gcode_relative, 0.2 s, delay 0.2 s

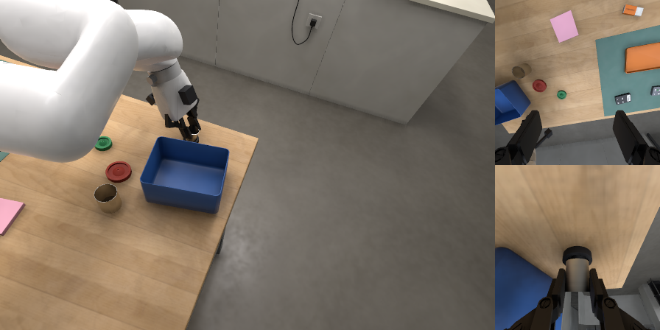R 674 -201 55, 0 -42 -91, 100 0 0, 31. L 390 47 299, 0 0 -100, 0 100 0, 89. Camera 214 -541 646, 58 19 -79, 48 -87 14

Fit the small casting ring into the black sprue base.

T1 G91 G1 X-0.3 Y0.0 Z-0.7 A-1.8 B-0.2 C0.0 S0.5
